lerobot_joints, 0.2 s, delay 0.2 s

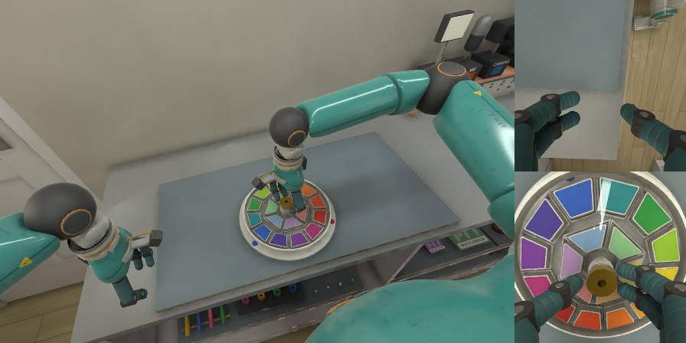R joints 119 49 -76 111 95 -87 80, 444 -32 80, 2 1 -100, 99 13 3, 35, tips 0 -27 145, 12 25 147, -12 25 146. L joints 123 106 -86 133 -74 85 -135, 378 314 118, 0 0 -100, -99 14 0, 41, tips 0 30 145, 12 -29 146, -12 -29 146. Torso joints 361. Base. Camera 117 127 591, 65 -19 -73, -37 -93 -9
{"right_j1.pos": 118.7, "right_j2.pos": 49.1, "right_j3.pos": -76.3, "right_j4.pos": 111.0, "right_j5.pos": 95.4, "right_j6.pos": -87.2, "right_j7.pos": 80.4, "right_grip.pos": 28, "right_thumb_x.pos": 0.0, "right_thumb_y.pos": -26.7, "right_thumb_z.pos": 145.4, "right_index_x.pos": 11.5, "right_index_y.pos": 25.1, "right_index_z.pos": 147.0, "right_middle_x.pos": -11.5, "right_middle_y.pos": 25.3, "right_middle_z.pos": 146.2, "left_j1.pos": 123.4, "left_j2.pos": 105.5, "left_j3.pos": -86.2, "left_j4.pos": 132.7, "left_j5.pos": -74.4, "left_j6.pos": 84.9, "left_j7.pos": -134.7, "left_grip.pos": 33, "left_thumb_x.pos": 0.0, "left_thumb_y.pos": 29.8, "left_thumb_z.pos": 145.3, "left_index_x.pos": 11.5, "left_index_y.pos": -28.9, "left_index_z.pos": 146.5, "left_middle_x.pos": -11.5, "left_middle_y.pos": -28.7, "left_middle_z.pos": 146.2, "t1.pos": 360.6, "forward.pos": 0.0, "left.pos": 0.0, "turn_left.pos": 0.0}

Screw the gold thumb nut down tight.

{"right_j1.pos": 116.8, "right_j2.pos": 49.6, "right_j3.pos": -74.2, "right_j4.pos": 110.6, "right_j5.pos": 95.2, "right_j6.pos": -87.7, "right_j7.pos": 26.4, "right_grip.pos": 28, "right_thumb_x.pos": 0.0, "right_thumb_y.pos": -26.1, "right_thumb_z.pos": 145.4, "right_index_x.pos": 11.5, "right_index_y.pos": 25.1, "right_index_z.pos": 147.0, "right_middle_x.pos": -11.5, "right_middle_y.pos": 25.4, "right_middle_z.pos": 146.2, "left_j1.pos": 123.5, "left_j2.pos": 105.5, "left_j3.pos": -86.2, "left_j4.pos": 132.7, "left_j5.pos": -74.4, "left_j6.pos": 85.0, "left_j7.pos": -134.7, "left_grip.pos": 33, "left_thumb_x.pos": 0.0, "left_thumb_y.pos": 29.5, "left_thumb_z.pos": 145.2, "left_index_x.pos": 11.5, "left_index_y.pos": -29.0, "left_index_z.pos": 146.4, "left_middle_x.pos": -11.5, "left_middle_y.pos": -28.8, "left_middle_z.pos": 146.1, "t1.pos": 360.5, "forward.pos": -0.2, "left.pos": -0.1, "turn_left.pos": 0.0}
